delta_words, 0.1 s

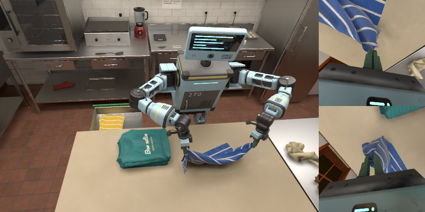R 179 959 679, 16 98 -14, 0 14 99, 13. L 629 979 751, 1 100 -10, 86 4 52, 2. Base. Camera 2004, 2 67 75, 100 -3 0

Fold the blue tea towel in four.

R right 5 down 17 near 17 tipnear 1 close 7 L right 4 down 19 near 17 tipnear 1 close 2 B500500500
